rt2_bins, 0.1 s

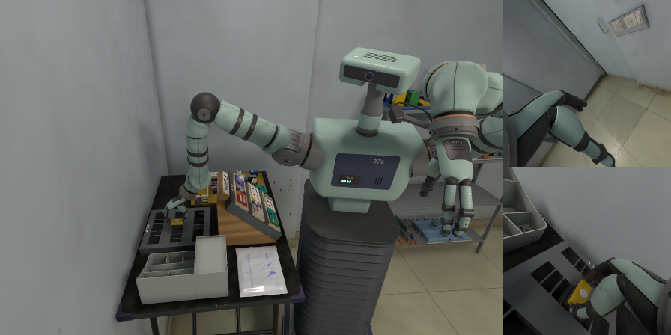R 101 -648 72, 0 0 -100, 23 -97 0, 39, tips 13 12 104, 17 64 105, 3 64 105. L 534 -6 502, 0 0 -100, -100 0 0, 81, tips 13 10 103, 18 -89 104, 3 -90 105. Base. Camera 956 -258 783, -88 -10 -47, -12 99 1

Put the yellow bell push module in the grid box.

0 128 127 126 128 128 128 177 128 128 128 128 128 128 128 128 128 128 128 128 128 128 128 0 128 128 128 128 128 128 128 128 128 128 128 128
